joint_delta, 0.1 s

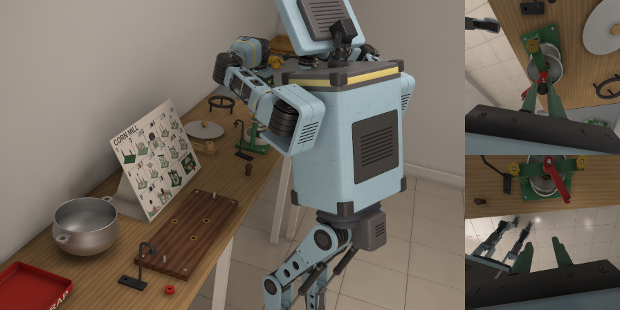R joints 113 46 -75 126 103 -103 44, 362 -181 283, 0 0 -100, 62 -79 0, 38. L joints 116 0 -92 68 -77 78 -22, 510 -104 245, 0 -24 -97, 100 -1 0, 20. Torso joints 469. Base. Camera -941 1368 1020, 65 -60 -47, -64 -76 10

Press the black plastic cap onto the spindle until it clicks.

L491472499462496495486480
